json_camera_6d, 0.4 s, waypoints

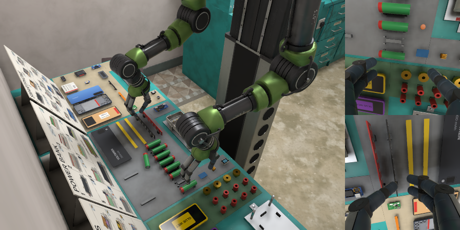R -143 -16 1192, -13 78 62, -82 27 -51, 16, tips 0 -17 145, 12 16 147, -12 16 147. L 88 190 969, -11 77 63, 82 -29 49, 88, tips 0 53 145, 12 -52 146, -12 -52 146. Base. Camera 1670, 2 -74 -67
{"right": {"position": [-0.143, -0.016, 1.192], "rotation": [0.560, 0.571, -0.600, -0.818, 0.270, -0.507], "gripper": 0.016, "thumb": [0.000, -0.017, 0.145], "index": [0.012, 0.016, 0.147], "middle": [-0.012, 0.016, 0.147]}, "left": {"position": [0.088, 0.190, 0.969], "rotation": [-0.563, -0.573, 0.596, 0.819, -0.291, 0.495], "gripper": 0.088, "thumb": [0.000, 0.053, 0.145], "index": [0.012, -0.052, 0.146], "middle": [-0.012, -0.052, 0.146]}, "base": [0.000, 0.000, 0.000]}

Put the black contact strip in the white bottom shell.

{"right": {"position": [-0.102, 0.025, 1.177], "rotation": [0.552, 0.558, -0.620, -0.833, 0.334, -0.441], "gripper": 0.016, "thumb": [0.000, -0.017, 0.145], "index": [0.012, 0.016, 0.147], "middle": [-0.012, 0.016, 0.147]}, "left": {"position": [0.094, 0.235, 0.917], "rotation": [-0.557, -0.557, 0.617, 0.822, -0.264, 0.504], "gripper": 0.089, "thumb": [0.000, 0.054, 0.145], "index": [0.012, -0.052, 0.146], "middle": [-0.012, -0.053, 0.146]}, "base": [0.000, 0.000, 0.000]}
